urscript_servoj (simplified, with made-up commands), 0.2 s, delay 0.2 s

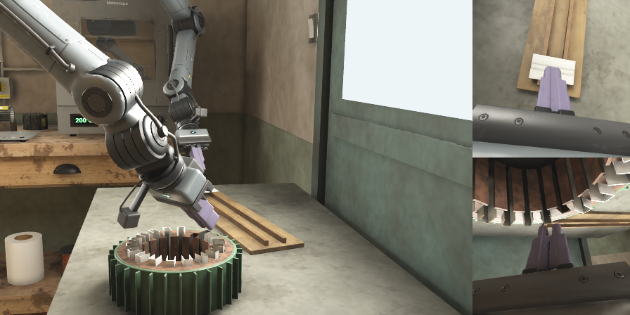R joints 39 54 -80 72 -28 23 32, 473 -281 101, 24 66 -71, -94 35 1, 6. L joints 7 64 -87 107 21 -9 -144, 247 213 77, 49 -51 -71, -72 -69 0, 0. Torso joints 651. Base. Camera 784 -1033 353, -32 93 -18, 94 33 1
right: servoj([0.6857, 0.9389, -1.3942, 1.2593, -0.4801, 0.4000, 0.5499])
right: rq_move(239)
left: servoj([0.1300, 1.1129, -1.5229, 1.8598, 0.3623, -0.1539, -2.5132])
left: rq_move(255)
set_torso([0.651])
set_base([0.000, 0.000, 0.0000])

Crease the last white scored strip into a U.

right: servoj([0.6856, 1.0671, -1.4078, 1.6206, -0.4064, 0.1646, 0.3499])
right: rq_move(130)
left: servoj([0.1300, 1.1147, -1.5230, 1.8605, 0.3621, -0.1534, -2.5130])
set_base([0.000, 0.000, -0.0001])
